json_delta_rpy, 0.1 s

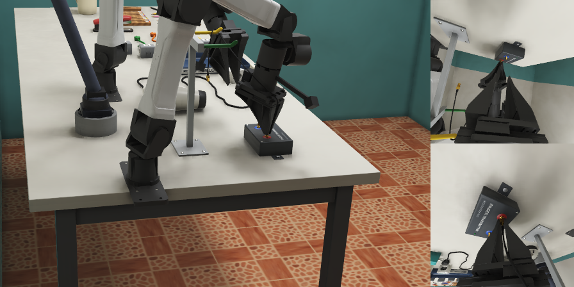R 367 -196 54, -16 15 -98, -75 -66 2, 9. L 328 -26 120, 16 -79 -59, 98 21 -1, 23. Camera -180 -1631 634, 26 89 -38, 96 -27 4

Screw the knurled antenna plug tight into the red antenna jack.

{"right": {"position": {"x": -0.4, "y": -0.2, "z": 0.0}, "rotation": {"roll": 0.0, "pitch": -0.5, "yaw": -7.3}, "grip": 0.04}}
